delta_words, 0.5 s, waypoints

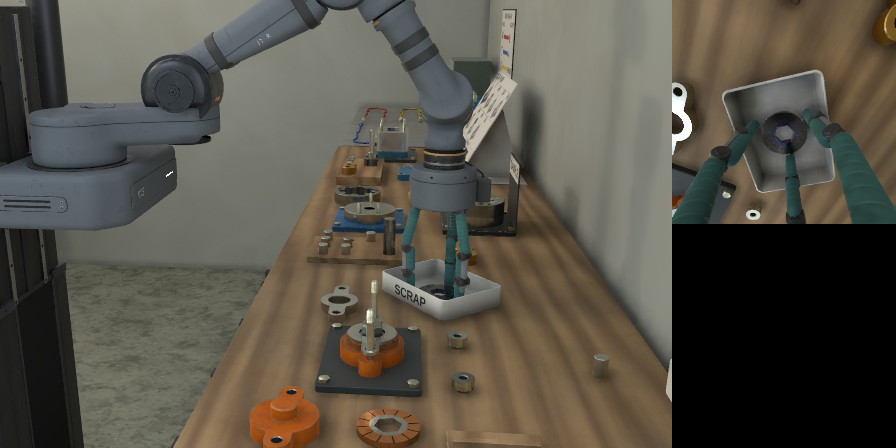R 165 427 1108, 0 100 -1, 46 0 89, 78. Base. Camera 1295, 0 28 96, 100 0 0

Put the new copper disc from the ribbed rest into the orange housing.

R left 11 up 70 near 41 cw 3 B500500500
